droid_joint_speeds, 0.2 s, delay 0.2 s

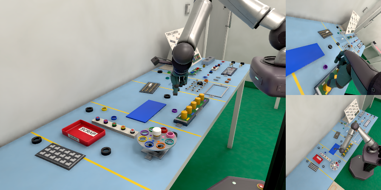R joints 21 60 54 110 97 -85 -20, 463 24 116, 1 -2 -100, 11 -99 2, 22, tips 16 21 106, 17 73 107, 6 43 74, -10 40 66, -21 39 59. Torso joints 758. Base. Camera 420 962 517, 18 -90 -41, -98 -19 0

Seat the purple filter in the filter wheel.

[-0.08, 0.26, -0.21, -0.10, -0.19, 0.10, 0.13, 0.77, 0.000, 0.000, 0.000, 0.000, 0.000, 0.000, 0.000, 0.000, 0.000, 0.000, 0.000, 0.000, 0.000, 0.000, 0.000, 0.000, 0.000, 0.000, 0.00]
